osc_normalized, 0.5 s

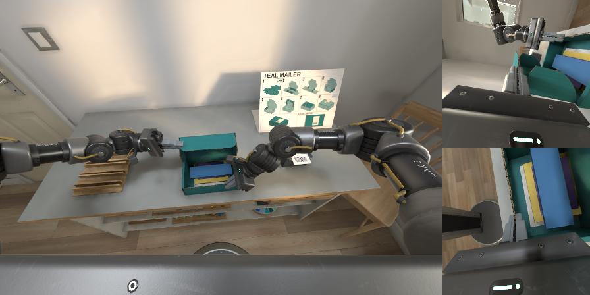R 397 -26 59, -7 54 -84, 99 12 0, 3. L 479 145 213, -6 -100 -1, 6 1 -100, 2. Base. Head 0 53. Camera 123 1 663, 61 0 -79, 0 -100 0

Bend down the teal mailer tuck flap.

[0.000, 0.000, 0.000, 0.000, 0.000, 0.000, 1.00, 0.031, 0.008, 0.078, -0.072, 0.565, 0.011, 1.00, 0.000, 0.000, 0.000, 0.000, 0.000]
